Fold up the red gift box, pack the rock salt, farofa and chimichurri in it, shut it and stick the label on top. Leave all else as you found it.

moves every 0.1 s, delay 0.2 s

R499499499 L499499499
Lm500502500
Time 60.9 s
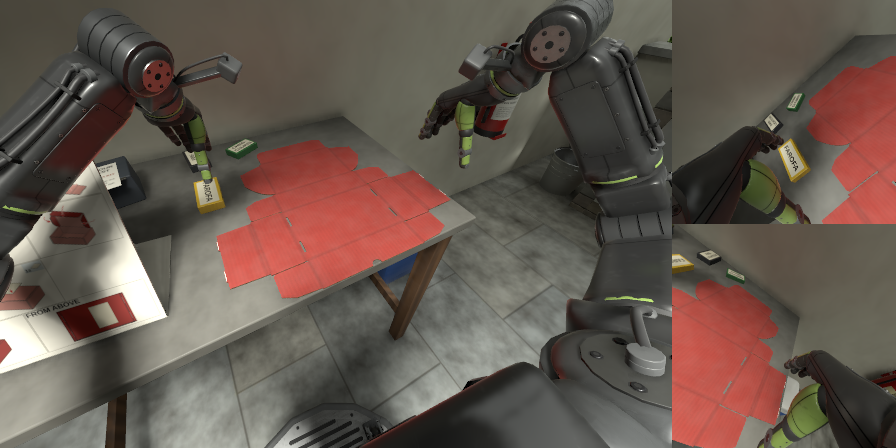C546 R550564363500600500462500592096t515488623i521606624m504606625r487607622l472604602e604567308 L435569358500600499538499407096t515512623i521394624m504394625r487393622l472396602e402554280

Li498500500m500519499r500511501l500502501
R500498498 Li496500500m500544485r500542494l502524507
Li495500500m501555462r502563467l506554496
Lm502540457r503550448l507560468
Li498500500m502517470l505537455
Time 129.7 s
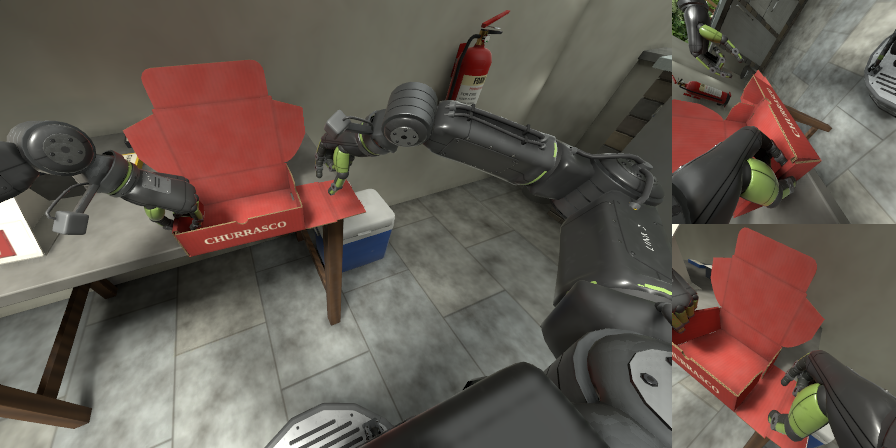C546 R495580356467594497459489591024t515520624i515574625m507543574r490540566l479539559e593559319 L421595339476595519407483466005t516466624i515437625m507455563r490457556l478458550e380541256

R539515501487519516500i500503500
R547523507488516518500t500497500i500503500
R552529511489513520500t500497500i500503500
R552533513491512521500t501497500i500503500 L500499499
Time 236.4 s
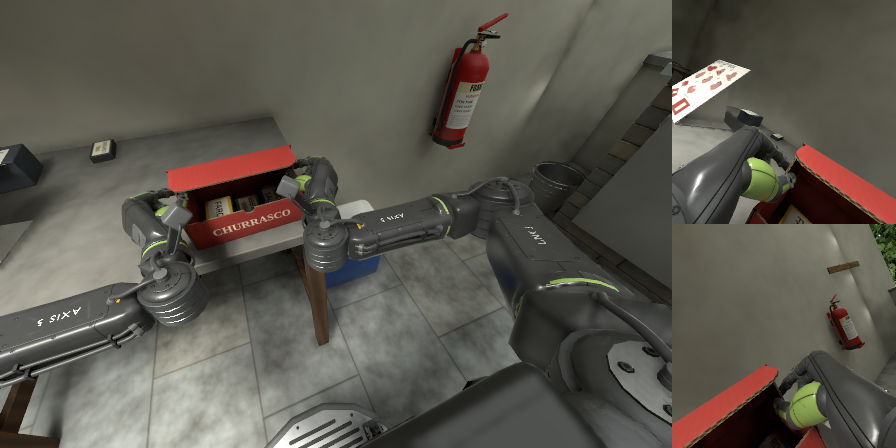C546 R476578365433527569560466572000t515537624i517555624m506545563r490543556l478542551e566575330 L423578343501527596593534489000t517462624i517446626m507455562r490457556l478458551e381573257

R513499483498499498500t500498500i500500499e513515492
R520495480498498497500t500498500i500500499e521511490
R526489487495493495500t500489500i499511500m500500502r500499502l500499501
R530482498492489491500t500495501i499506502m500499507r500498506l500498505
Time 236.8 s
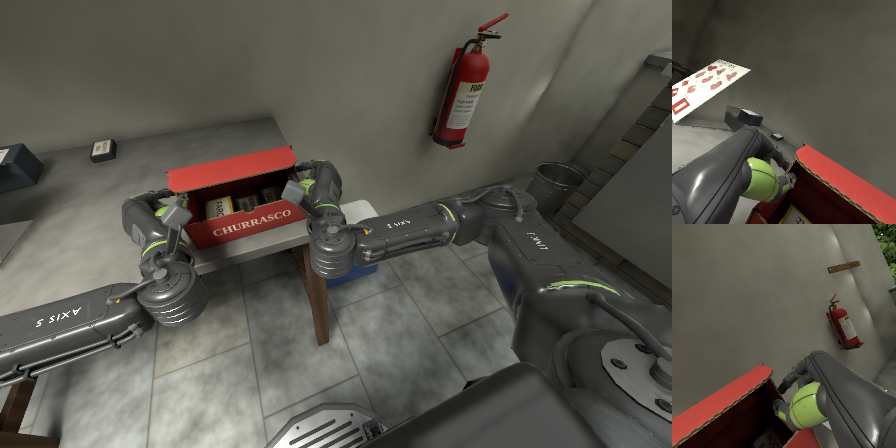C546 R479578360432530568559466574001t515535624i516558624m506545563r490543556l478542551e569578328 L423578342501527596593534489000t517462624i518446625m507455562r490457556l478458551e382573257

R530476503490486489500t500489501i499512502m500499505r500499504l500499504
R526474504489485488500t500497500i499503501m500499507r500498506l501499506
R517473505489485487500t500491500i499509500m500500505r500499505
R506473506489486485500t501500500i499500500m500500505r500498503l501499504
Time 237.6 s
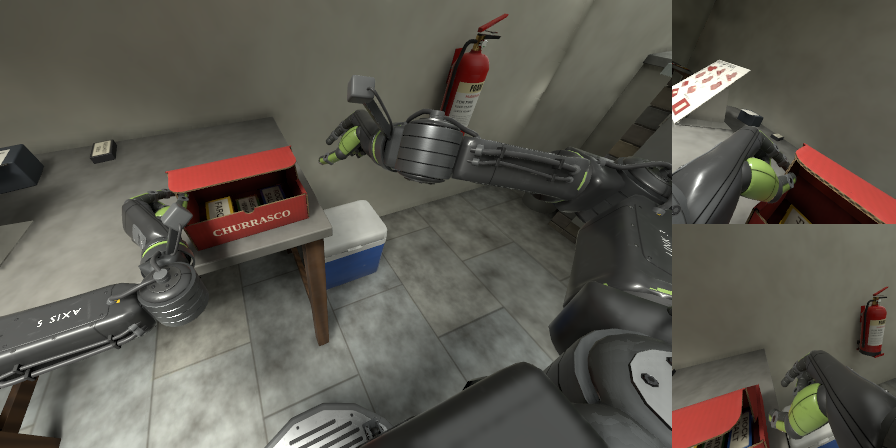C546 R493560360433569527516478596025t515519625i515575626m507543574r490540565l479539559e592554320 L423578343501527596593534489000t517462624i518446625m507455562r490457556l478458551e381574257

R472480502492487481500t500491500i500508500
R470488500493487481500t500499500i500501500
R469496497495487482500t500492500i500508500
R468502494496487483500t500498500i500502500
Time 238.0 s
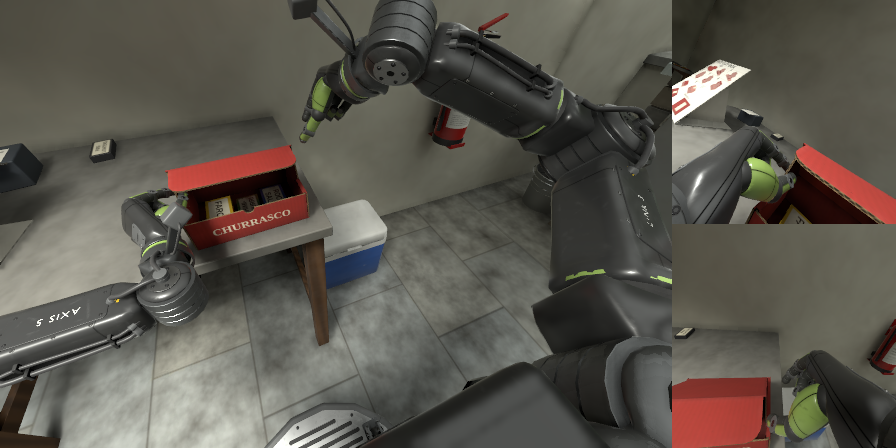C546 R482551361453588505492490599034t515513625i515581626m507544574r490540566l479539560e575541329 L423578342501527596593534489000t517462624i518446625m507455562r490457556l478458551e381573257

R468506493497487483500t500492500i500508500 Lt497485495i501513495
R468507493498487483500t500497500i500502500
R467507493498487483500t500492500i500507500
R467507493497487483500t500496500i500504500 Lt498486495i502512495
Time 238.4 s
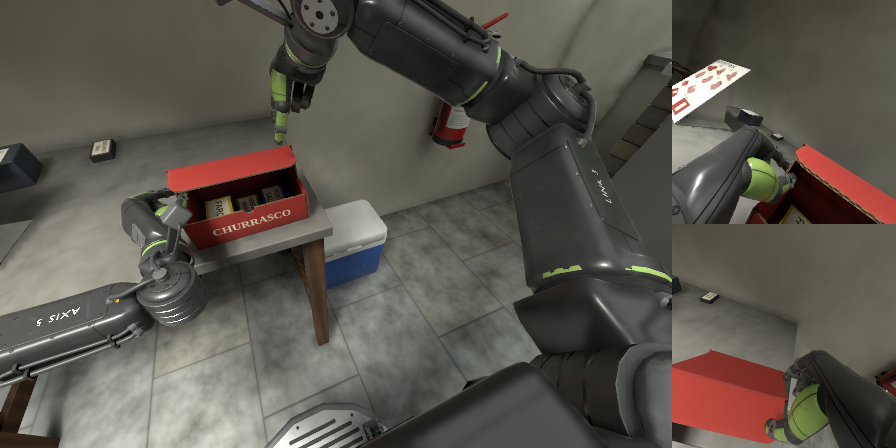C546 R470552358478597492471502596043t514507625i515587626m507544574r490540566l479539560e555535332 L423578342501527596593534489000t517462624i517446625m507455562r490457556l478458551e382573257

R467508493497487483500t500493500i500507500 Lt499494498i501505498
R467508492498487484500 Lt500501500i500499500
R469509492498487485500t501495500i501505500 Lt500503500i500498500
R472508493498488486500t501500500i501500500 Lt499500500i500499500
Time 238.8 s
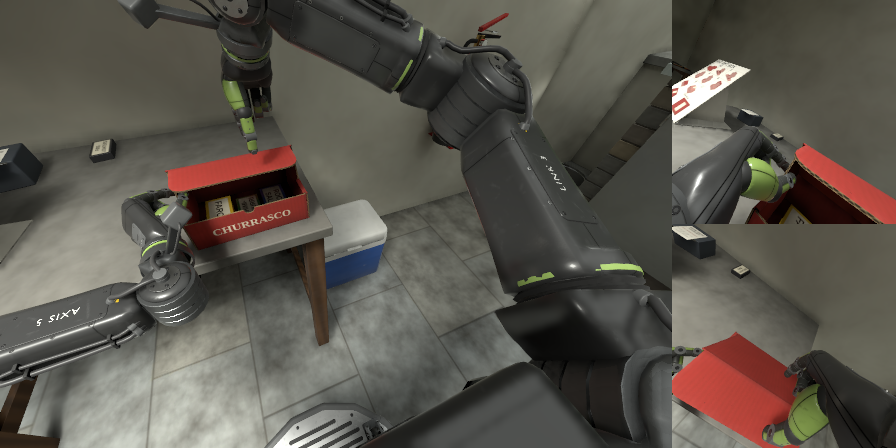C546 R458555355503599486457514589051t515502625i514593626m507544574r490540566l479539560e538532331 L423578342501527596593534489000t517462624i516446625m507455562r490457556l478458551e382573257

R481508494500491490500t500503500i500497500 L500502498t499502500i500498500
R493508494502496497500t500499500i500501500 L501500495e499505496
R502508496503498501500t500499500i500501500 L501499486499501500500t499510499i499490500m500500502r500501502l500500502e496512488
R504508497503499502500t500505500i500495500m500500499r500500499l500500499e510502504 L501498475498502500500t498505499i499495500m500501507r500502506l501502505e493516479
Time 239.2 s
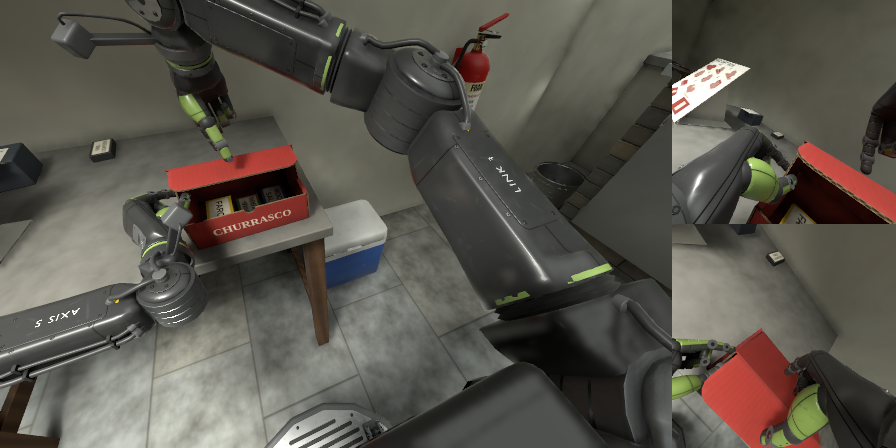C546 R447559353525596486446526580055t515499625i515595626m507544574r490540566l479539560e520530325 L424579342502529596593534488001t517465625i516444625m507455562r490457556l478458551e382573257

R502505497t500512501i500488501m500500497r500500497l500500497 L494495474494505499500t498512499i499490500m500501505r500501505l500501503e485506470
Rt500515501i500486501l501500497 L486491481490510498500t498503500i499497500m500501507r500501503l501502505e477485462
Rt501514500i501488500m500500497r500500497 L482491489487514498500t499506500i499492500m500500505r500500502l500500503
Ri501490500m500500497r500500497l501501497 L481490493485516498500t500500501i500497500m500500505r500500502l500500502
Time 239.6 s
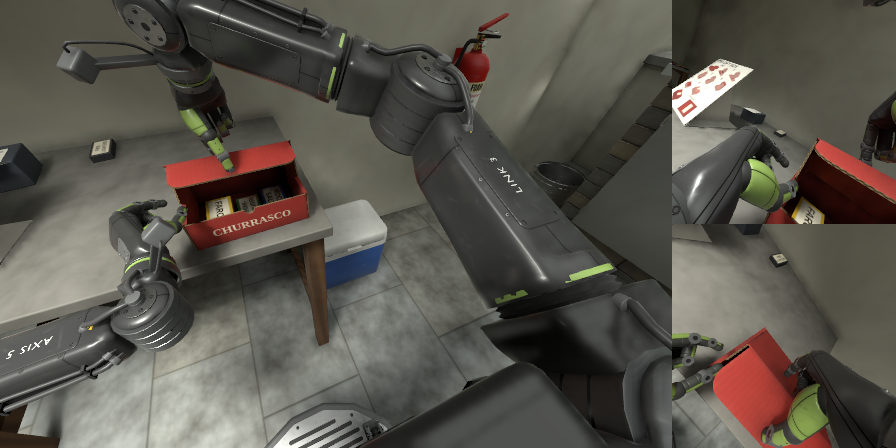C546 R447563351524596490444522580050t515502625i515591626m507544573r490540565l479539558e522531326 L422579334506533594593532483013t516473624i515436625m507456568r490459561l478460555e378578248

Ri501492499m500500497 L485492502484519498500t500503500i500495500r500500502l500500502
Rt500499500i501499500m500500497r500500497l500500498 L489496514484521500500t500501500i500498500r500500502
Rt499495500i500502500m500500497r500501497l500500498 L492500526484524502500t500503500i500497500r500500502
Rt500492500i500505500m500500497l500501498 L495503534484526503500r500500502
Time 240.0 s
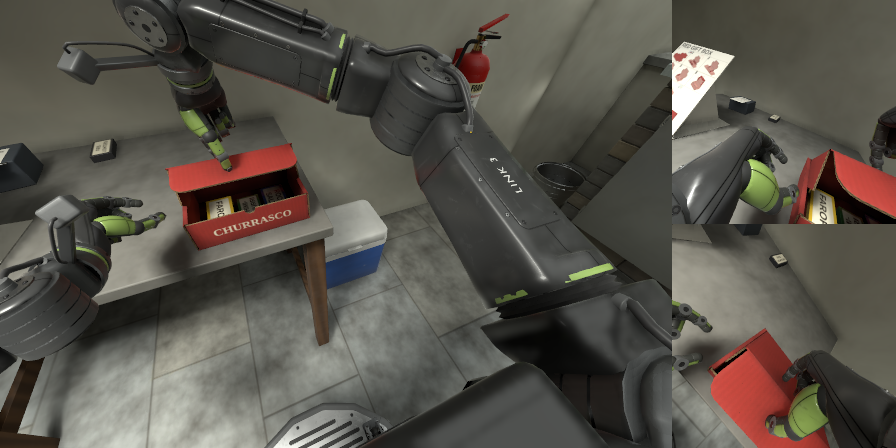C546 R447563352524596490444522580032t516515625i515581626m507544569r490540560l479540554e522531327 L415577332531554578585521452021t515478624i515428625m507456574r490459563l478460558e368564228

R502500500t500493500i500506500r500502499l500501499 L497504538485526503500i500498500l501501501
Rt500494500i500505500m500500501r500501501l500501501 L498505537486525504500r500501501
Rt500493499i500506499m500500506r500499505l500499505 L500505535488522504500t501501500i500499500
Rt500493499l500499504 L503508532491517503500
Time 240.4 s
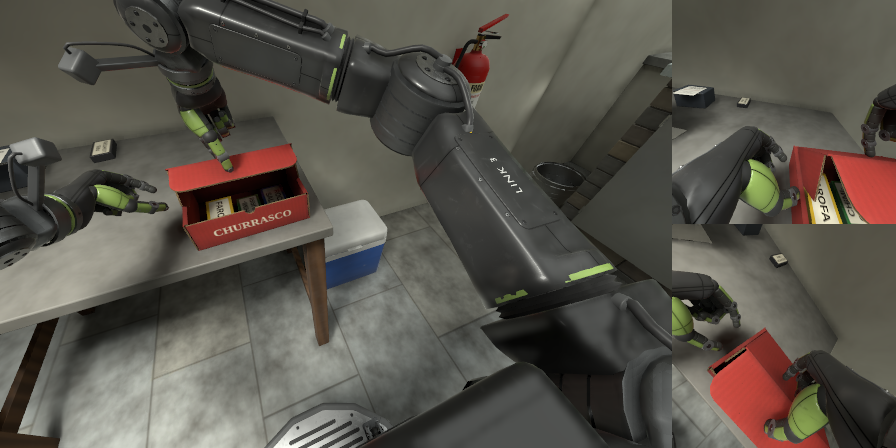C546 R447563352524596490444523580042t515508625i515586626m507544565r490541558l479540553e523531327 L414579343551569552563511423024t515480625i515426625m507456574r490459566l478461559e369558233

Rt500496499m500500506 L506513524494512502500t500501500e512499532
Rm500500504r500500502l500500502 L506516514497506501500e508502518
Rr500500502 L504514506
Rr500500502 L502508502
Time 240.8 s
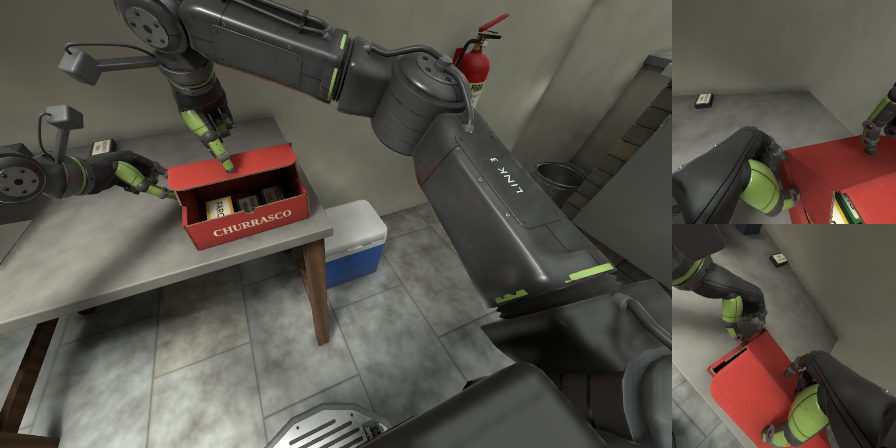C546 R447563351524596490444523580051t515501624i515592625m507543572r490540563l478540557e523531326 L414583355559576526540500408025t515481625i515425626m507456574r490460566l479461560e374555247

Rr500500502l501500501
hold
hold
Rl500500501
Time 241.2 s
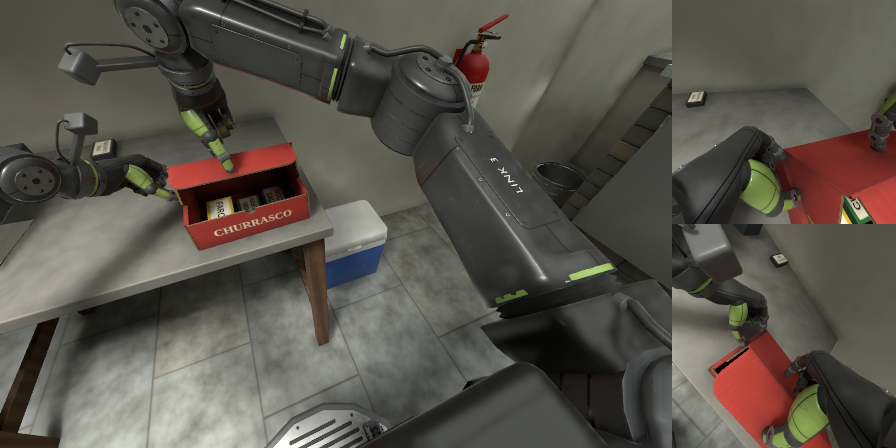C546 R447563351524596490444522580052t515501624i515592625m507543574r490540565l479539559e523531327 L415586358559576525539500408027t516482625i515425625m507456574r490460566l479461560e375555250

Li500499500
R502499500t500501501 Lt498498500
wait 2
R502500500t499501500
Lt498497499
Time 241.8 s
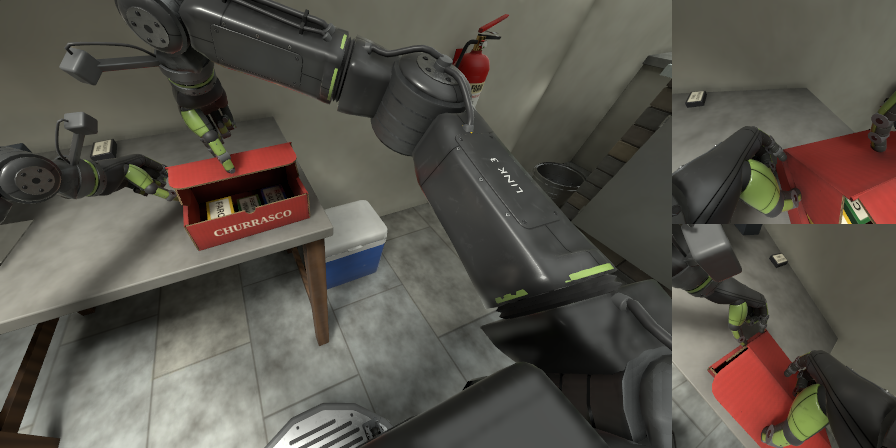C546 R447563352524596490445523580052t516501625i515592625m507543574r490540566l479539560e523531327 L415586358560576525539500408027t516483625i515425625m507456574r490460566l479461560e375555250

R502500501501500501500
R501502502505500504500
R500506503511501507500t499502500i499499500
R499508503513501509500t500504500i500495500m500500499l500500499 Lt498497500
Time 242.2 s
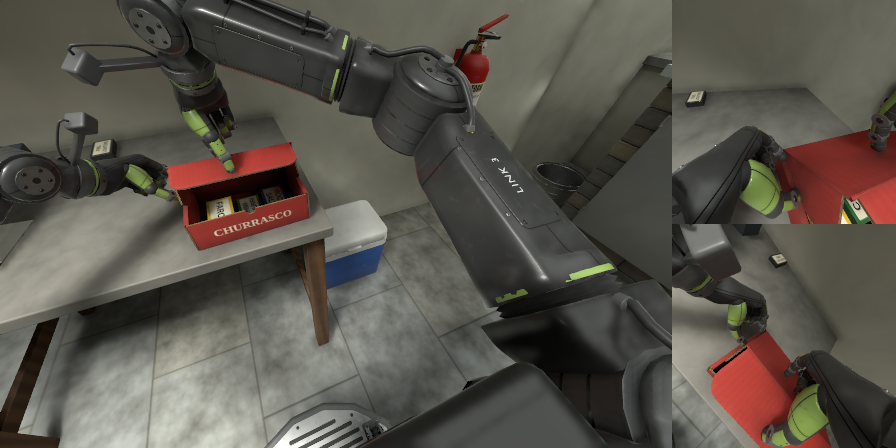C546 R448563352523597491444521580052t515501625i515592625m507543574r490540566l479539560e523531327 L415586358560576525539500408027t515483624i515425625m507456574r490460566l479461560e375555250

R499508503513500510500t500510501i500490501m500500497r500500497l500500497
R499508504513499509500t501516501i501486501l501500497 Lt498497500
R499508504512499508500i501490500m500500497r500500497
R499508504510498508500t501509500i500499499m500500497r500500497l501501498 Li500501500
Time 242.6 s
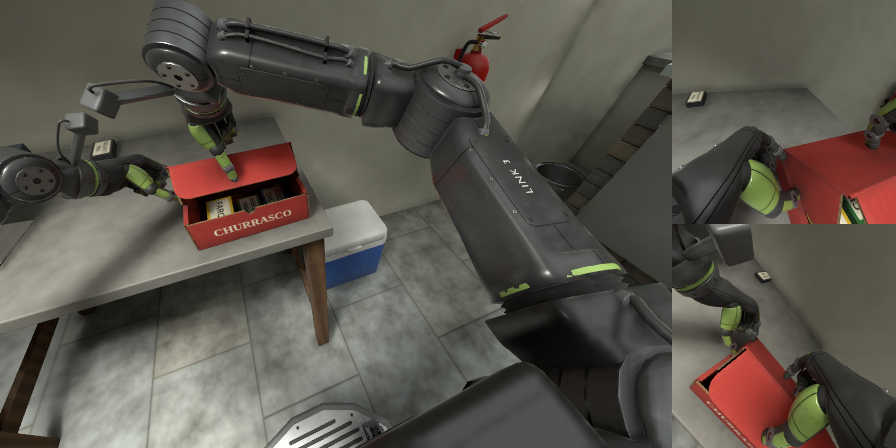C546 R446567354509599512443496582046t514502625i515582626m507544572r490540564l479539557e531535331 L415586358559576525539500408026t515482624i515424625m507456574r490460566l479461560e375555250

R499508503509498507500i500502500m500500497l500500498
R500508503508498506500m500500497r500501498l500500498 Lt497497500
R500507503508497506500m500500499l500500499
R500507504507497506500i500499500r499501499
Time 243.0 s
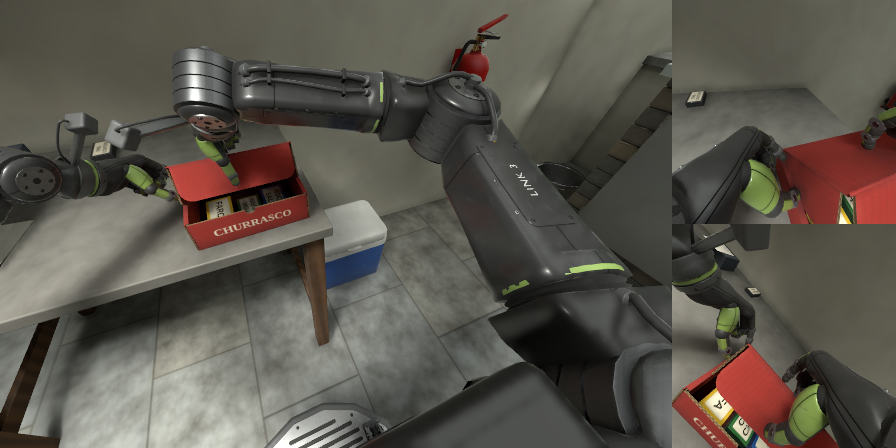C546 R445570356499597526442478579043t514505624i515582626m507544567r491540561l479540555e536538332 L415586358559576525539500408026t515482624i515425625m507456574r490460566l479461560e375555250

R500506504506497505500
R500506504505497504500e507503501
R500505504504497504500e507503501
R500504504504497504500 Lt497498500
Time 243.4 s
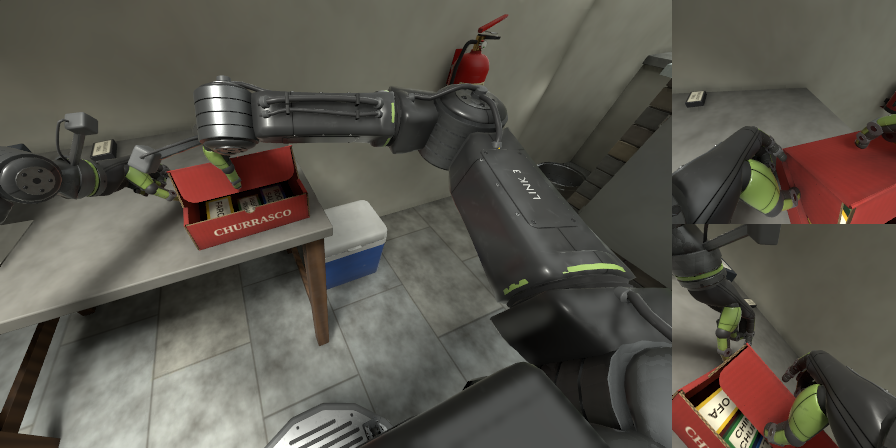C546 R445572357491594534441467574041t514506624i515581626m507544568r490541560l479540554e540541333 L415586358560576525539500408025t515481624i515425625m507456574r490460566l479461560e375555250

R500504504505497503500
R501503503503498502500 L502504500
hold
hold
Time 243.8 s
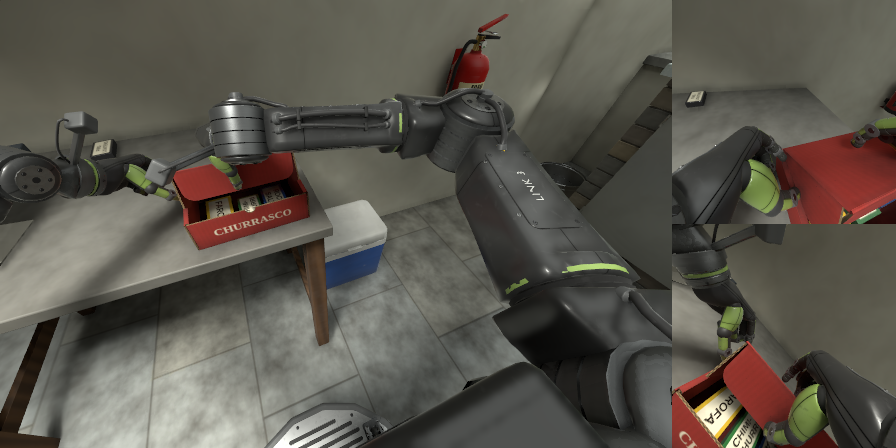C546 R444573358485591538439461569041t515506624i515581626m507544568r490541560l479540554e542542334 L415586358560576525539500408025t515481624i515425625m507456574r490460566l479461560e375555250

hold
Lt497499500
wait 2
Rt500510500i500494499
hold
Lt497500500
Ri500499500
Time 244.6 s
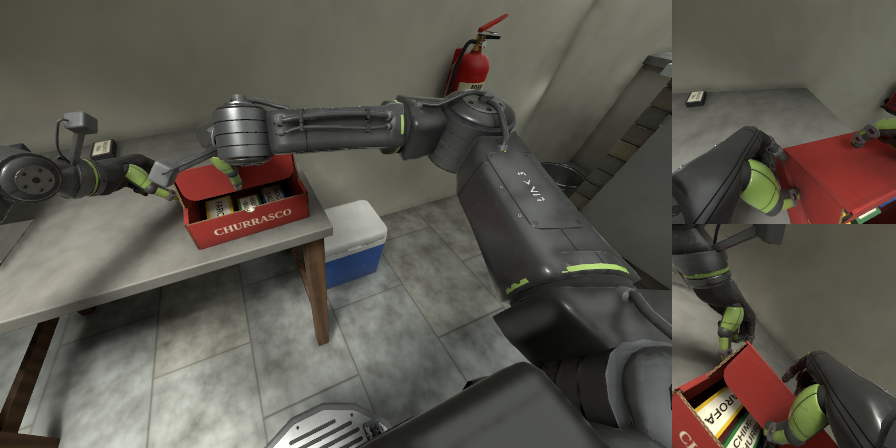C546 R444573358485591538439461569037t515508624i515577625m507544568r490541560l479540554e543543334 L415586358560576525539500408025t515481625i515425625m507456574r490460566l479461560e375555250

hold
Rt501512499i500495499
Rt501514499i500493499m500500499r500501499l500500499
Rt501515499i501492499l500501499
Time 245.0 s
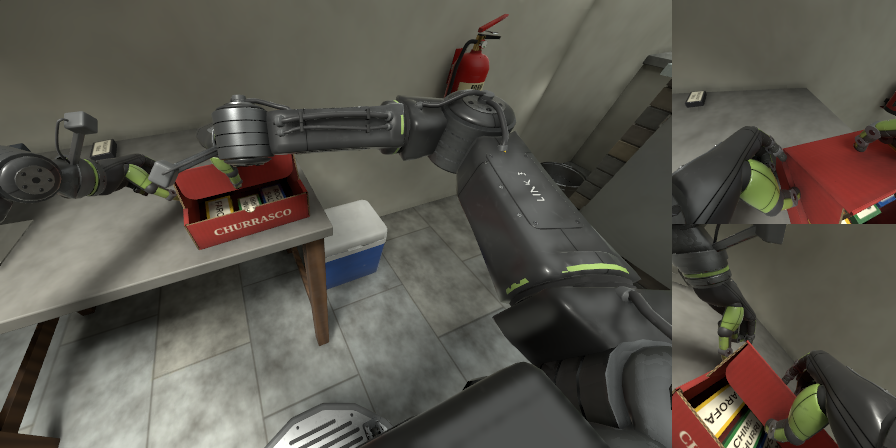C546 R444573358485591538439461569035t514510624i515575625m507544567r490541560l479540554e543543334 L415586358560576525539500408025t515481625i515425625m507456574r490460566l479461560e375555250

Rt501516498i501493499m500500498r500501498l500501498
Rt502516498i501491499r500501498 Lt497500499
Rt501512498i500493499m500500498r500501498l500501498
Rt501507500i500496500m500500498r500501498
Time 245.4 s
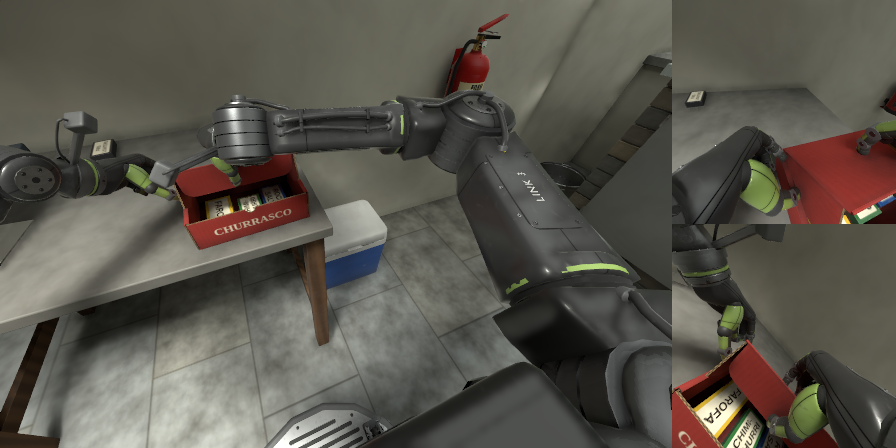C546 R444573359485591538439461569024t514517624i516569624m507545566r490542558l478541553e543543334 L415586358560576525539500408025t515481625i515425625m507456574r490460566l479461560e375555250

Rt501503500i500498500r500500499 Lt497500500
Rt501502500i501500500m500500501r500500501l501499501
Rt501502500i500501500m500499502r500499502l501499502
Rt500502500m500499504r500499503l501499503
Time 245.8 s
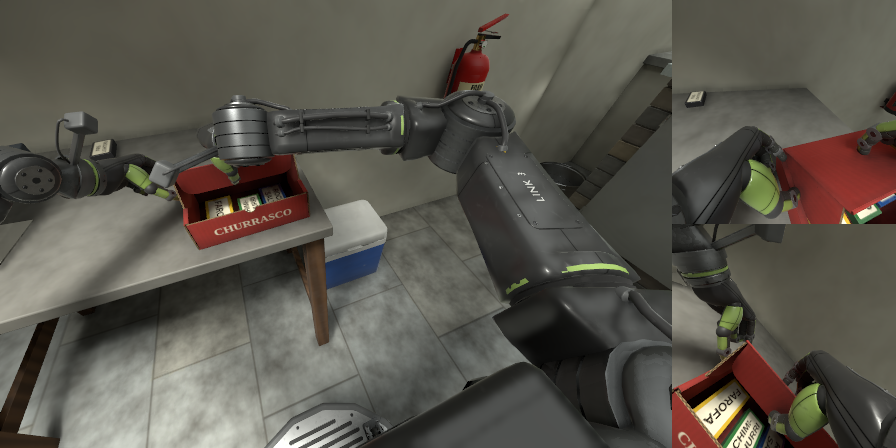C546 R444573359485591538439461569023t515519624i515569625m507545564r490543557l478542551e543543334 L415586358559576525539500408025t515481624i515425625m507456574r490460566l479461560e375555250

Rt500502500i500501500m500499504r500499503l500499503 Lt497501501
Rm500499504r500499503l500499503
Ri500501500m500499504r500499503
Rl501500502
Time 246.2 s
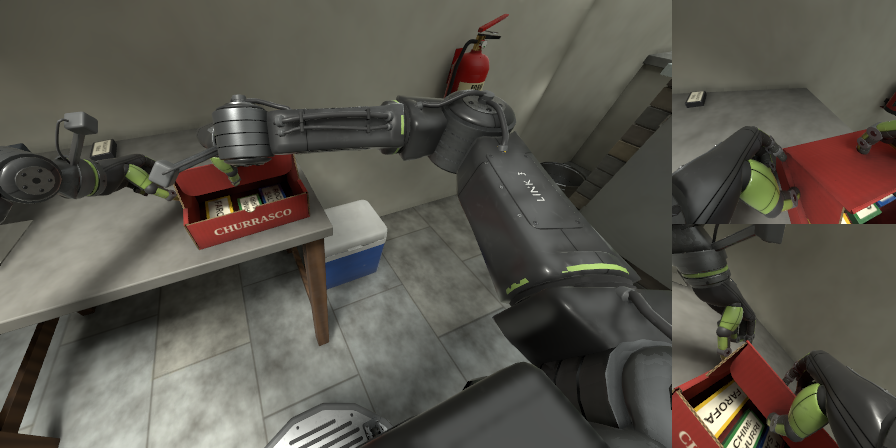C546 R444573358485591538439461569026t515517625i515571625m507544567r490541560l479540554e543543334 L415586358559576525539500408025t515481624i515425625m507456574r490460566l479461560e375555250

R502503499502500501500t501503499i500501500m500500502r500500502 Lt497502500
R505508496504500503500t501501500i500503501m500500502r500500502l500500502
R507513493505500505500t500499500i500506501m500500502r500500502
R508514492504501504500i500506500m500500502r500500502l500500502
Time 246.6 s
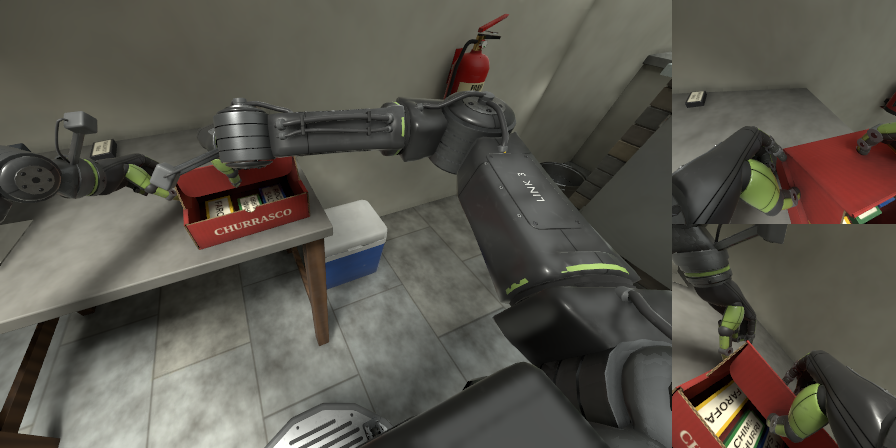C546 R445574358484590540439459568027t515516624i515572625m507544570r490541563l479540557e543543334 L415586358560576525539500408025t515481625i515425625m507456574r490460566l479461560e375555250

R506512494503501502500m500500503
R504505498l501499501
hold
R502500501t498503499m499499502 Lt496502499
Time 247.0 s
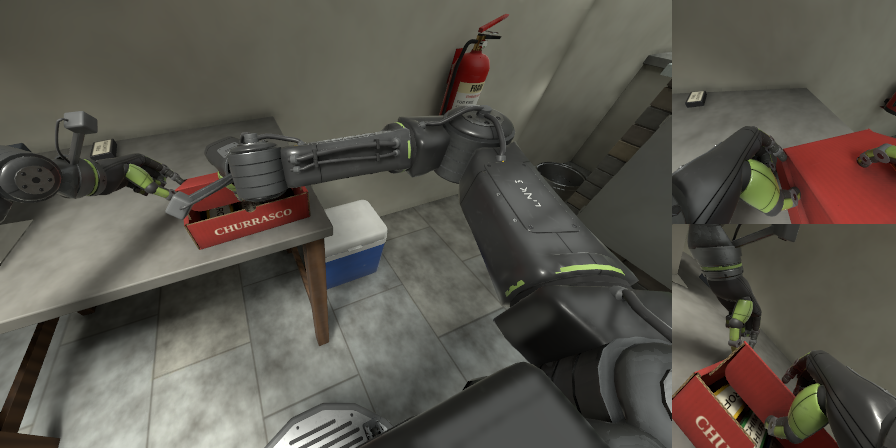C546 R447579355480587544442453567034t516513625i515579625m507544573r490541565l479540559e546548334 L415586358560576525539500408025t515481625i515425625m507456574r490460566l479461560e375555250

Rt498504499m499499502
R503501500497500499500t497504499i500501500
R505502499490501495500m500499502 Lt496502500
R508501499483501492500i500501500 Li500499500
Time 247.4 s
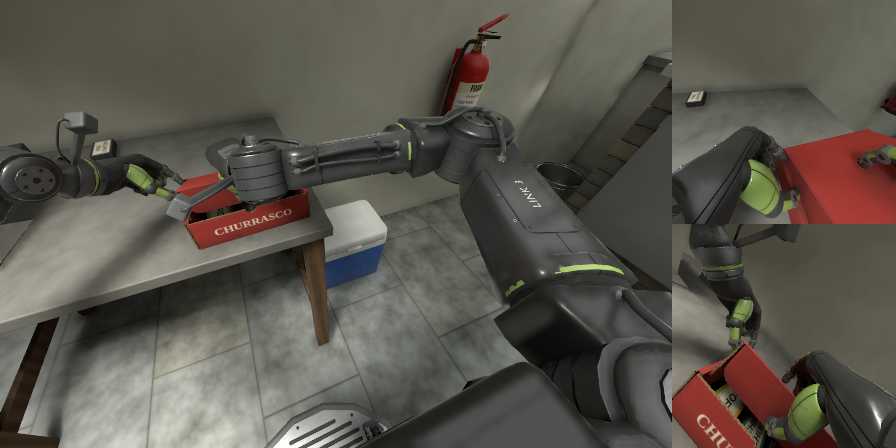C546 R447579355480588544442454567034t516512624i515579625m506544574r490541566l479539560e546548335 L415586358559576525539500408026t515481624i515425625m507456574r490460566l479461560e375555250

R510498500478500491500
R510497502476499490500t499503500i500498500m500500499e499486498 L502502499
R508498503476499489500t500507500i500490500m500500498l500500499e492488498 L500498499
R505501501478500487500t500508500m501499497r500500498l500500498 L493490495500499501500
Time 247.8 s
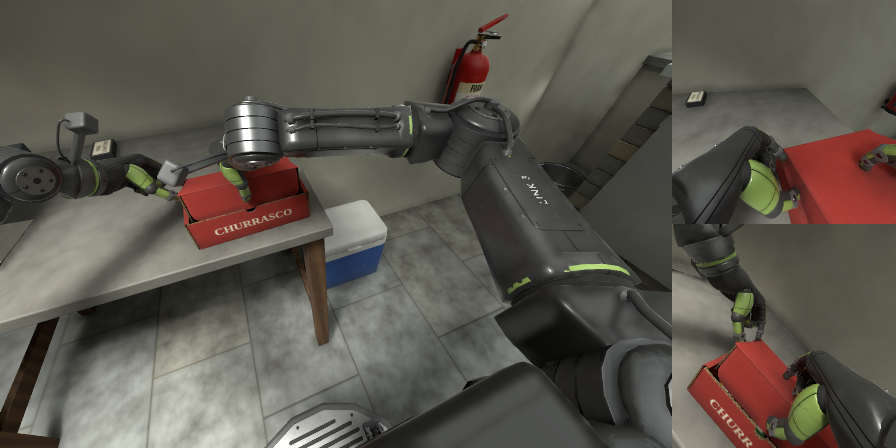C546 R450579353493599515438483576037t515513624i515586625m506543576r490541566l479539560e546543334 L415586358559576525539500408026t515481624i515425625m507456574r490460566l479461560e375555250

R503506499480500486500t501508500i500487500m501500497r500500497l500500497 L483477487t500501501
R501511498484500487500t500508499i500487500m500500497 L476469479t503499501
R501514498489500491500t500507499i501489499m500500497r500500497l501501497 L473467474
R501513498493499495500t499493500i500504500m500501502r500500502l500500502 L478473478
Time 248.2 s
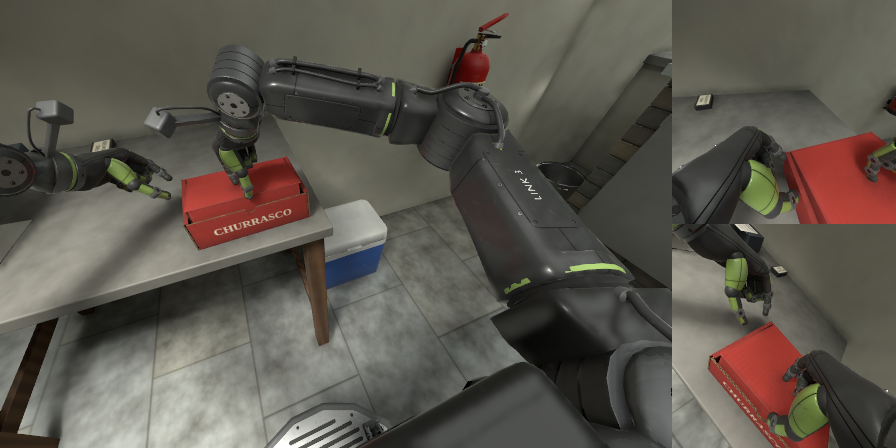C546 R452581352511599487438517577024t516521624i515577625m506543572r490540563l479539557e538541333 L408578352559577526540500408028t513483625i515425625m507456574r490460566l479461560e372553244

R502508499r500500502l500500502 L490485488
R501503500t500492501i500509501r500500503
R501503500i500509501m500500501r500500502l500500502
Ri499510501
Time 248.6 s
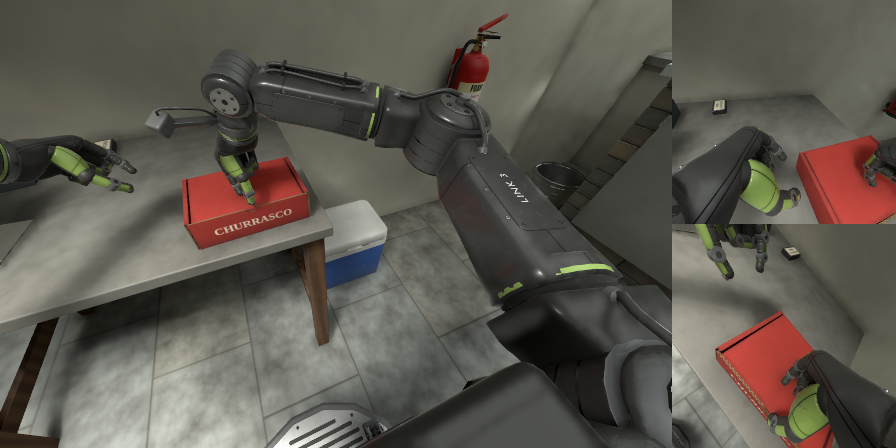C546 R452584352515597481438524575029t515516624i515575625m506544574r490540564l479539558e535543333 L402571347559577526540500408026t515482625i515425625m507456574r490460566l479461560e371551239

Ri499512501
Ri499513501 L500499500
R501502500i500514501 L501498500
R501499501i500515501e498495500 L501494500e500493500
R500493501i500515500e498490500 L501489500e500487500
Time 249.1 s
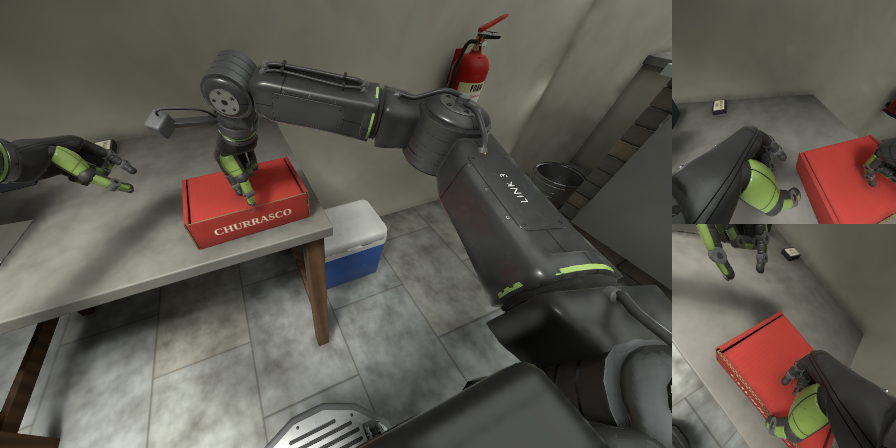C546 R452584352515597482438524575031t515513625i515575625m506544574r490540566l479539560e535543333 L402571347559577526540500408026t515482625i515425625m507456574r490460566l479461560e370551239

R500487501i500513500e498485500 L500483500e500483500
R501479499i500500499e499481500 L501480499e500481500
R502473499i500492500e499477500 L502474499e500478501
R502471499i500491500e499475499 L502471499500500500500e500476502
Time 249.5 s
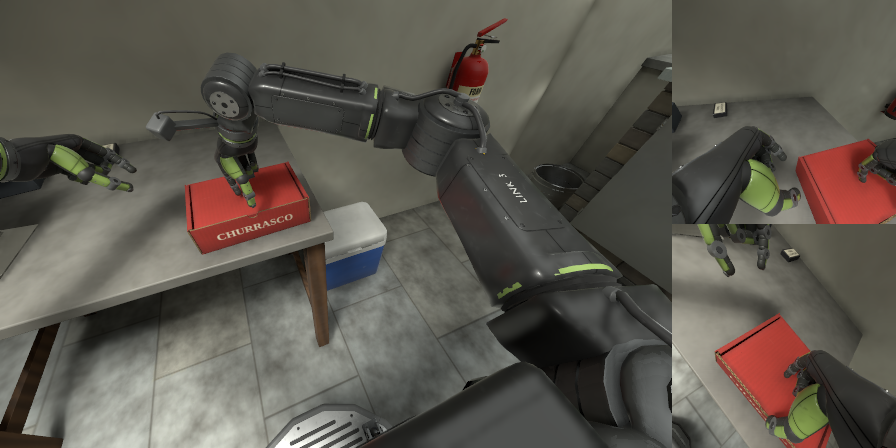C546 R452585352515597481438524575038t515514625i515590626m506544574r490540566l479539560e535544332 L402571347559577526540500408026t515482625i515425625m507456574r490460566l479461560e371551238

R502476499i500494500e498479500 L502477499e500479501
R501478499e498480500 L501479499e500480501
R501478500e498479500 L501478500e500480501
R501478500e498479500 L501477500e500479501
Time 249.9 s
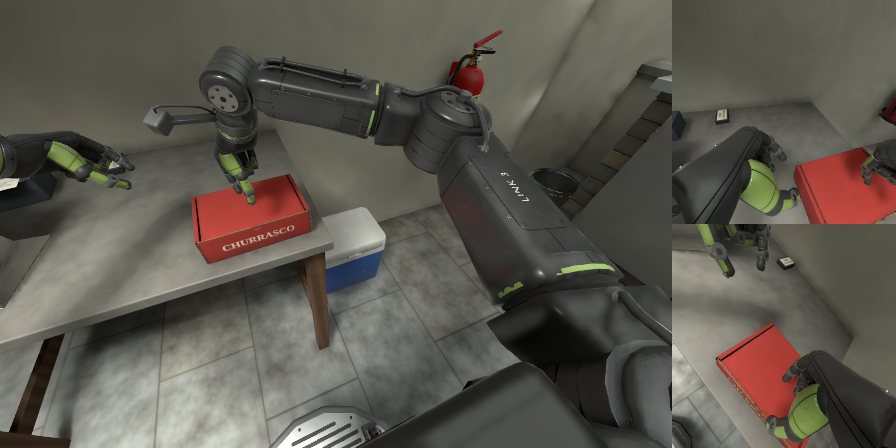C546 R452583352515597481438524575034t515513625i515580625m506544574r490540566l479539560e535542332 L402570347559577526540500408026t515482625i515425625m507456574r490460566l479461560e371550238

R501478499e499479500 L502477499e500479501
R501477499e499478500 L502477499e500478501
R502476499e498478500 L501477499e500478501
R502476499e498478500 L501476499e500478501
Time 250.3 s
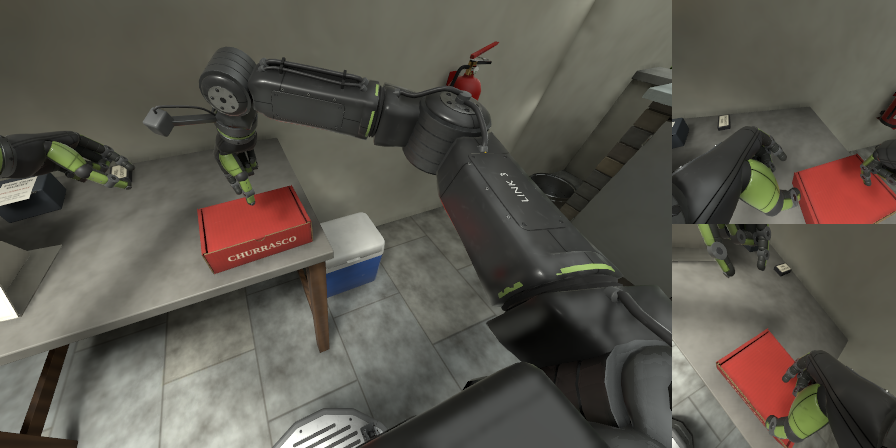C546 R452583352515597481438524575033t515514625i515580625m506544574r490540566l479539560e535542332 L402570347559577526540500408026t515482625i515425625m507456574r490460566l479461560e371550238

R501478500e498479500 L501477499e500479501
R501477500e498478500 L502477500e500478501
R502477499e499478500 L502477500e500477501
R502477499e499478500 L502476499e500478501
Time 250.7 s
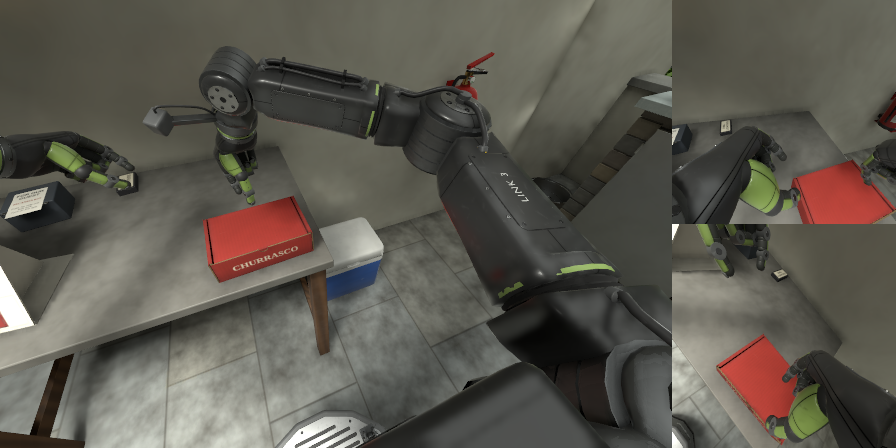C546 R452583352515597481438524575033t515514625i515580625m506544574r490540566l479539560e535542332 L402570347559577526540500408026t515482625i515425625m507456574r490460566l479461560e371550238

R502477499e498478500 L501476499e500478501
R501477499e498478500 L501477499e500478501
R501480499e498480500 L501481499e500479501
R501485499e499483500 L502485499e500482501
